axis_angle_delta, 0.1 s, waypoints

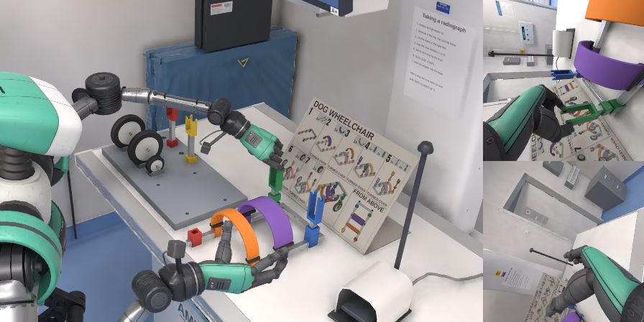R 510 -249 344, 59 80 11, 80 -56 -21, 96, tips 15 -12 123, 21 106 124, 4 106 125, -13 107 122, -28 104 102. L 694 278 173, 65 28 -71, -39 92 0, 17, tips 15 -25 124, 15 -67 125, 7 -45 63, -10 -43 56, -22 -41 51. Base. Camera 276 -1116 1066, 19 83 -52, 98 -19 5

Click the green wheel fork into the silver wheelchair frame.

right position: 0.0 0.0 0.0
left position: -0.1 0.1 -0.9; rotation: 0.45 -0.16 0.88 0.1; gripper: 0.0; thumb: 0.3 -3.8 -1.6; index: 0.7 3.7 -1.7; middle: 0.0 0.0 0.1; ring: 0.0 0.1 0.0; little: 0.0 0.0 0.0
base: 0.0 0.0 0.0
